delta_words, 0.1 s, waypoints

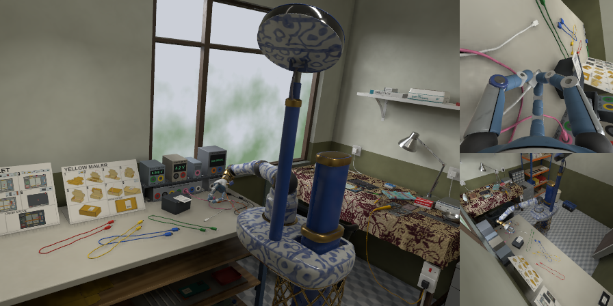R -36 769 1812, -43 49 -76, -88 -43 22, 9, tips 0 -16 147, 7 4 143, -10 10 145. Base. Camera 818, 2 26 97, 100 -9 0

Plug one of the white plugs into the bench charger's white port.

R up 10 away 20 cw 6 tipright 1 close 9t500505497i500500500m504494497 B500500500
